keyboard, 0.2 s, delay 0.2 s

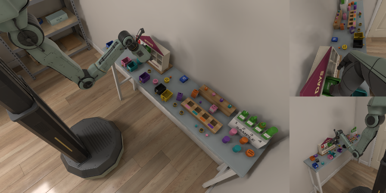R 3 854 930, 19 62 76, 53 59 -61, 38, tips 19 17 149, 20 95 150, 8 53 90, -13 48 80. Base. Camera 1008, -2 83 55, 100 2 0

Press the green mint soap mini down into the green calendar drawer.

> d3 f9 w5 x1
